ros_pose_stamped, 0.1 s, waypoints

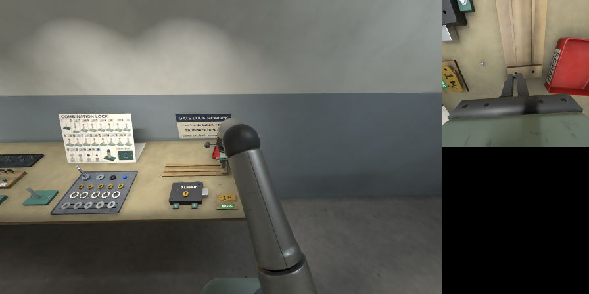R 657 142 62, 0 0 -100, 100 3 0, 8. Camera 17 151 750, 76 1 -65, 1 -100 0
pose: {position: {x: 0.6568, y: 0.1416, z: 0.0617}, orientation: {x: -0.696, y: -0.718, z: 0.000, w: 0.002}}
gripper: {position: 0.0079}

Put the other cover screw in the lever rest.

pose: {position: {x: 0.6583, y: 0.1397, z: 0.0579}, orientation: {x: -0.697, y: -0.717, z: -0.001, w: 0.000}}
gripper: {position: 0.0001}
